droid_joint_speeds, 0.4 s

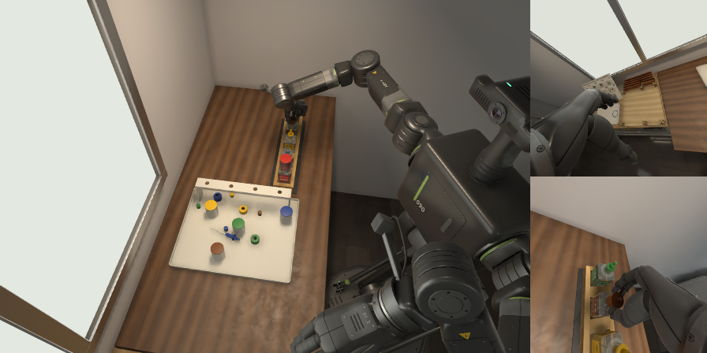R joints 95 96 -115 87 66 -98 140, 197 -690 127, 1 -1 -100, -83 -56 0, 24, tips 14 25 124, 24 64 125, 6 65 125, -10 42 56, -22 42 51. L joints 109 39 -54 87 74 -112 40, 478 234 560, 0 0 -100, -100 0 0, 96, tips 15 12 123, 21 -106 124, 4 -106 125, -13 -107 122, -28 -104 102. Torso joints 355. Base. Camera 618 339 1154, -17 -59 -79, -96 28 0

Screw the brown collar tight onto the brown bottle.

[-0.21, -0.41, 0.03, -1.01, 1.05, -0.24, 0.99, 0.74, -0.004, -0.040, 0.010, 0.003, 0.019, 0.004, 0.001, 0.020, 0.006, 0.001, 0.000, -0.001, 0.000, 0.000, 0.000, 0.00, 0.00, 0.00, 0.00, 0.00, 0.00, 0.00, 0.00, 0.000, 0.000, 0.000, 0.000, 0.000, 0.000, 0.000, 0.000, 0.000, 0.000, 0.000, 0.000, 0.000, 0.000, 0.000, 0.000, 0.000, 0.000, 0.000]
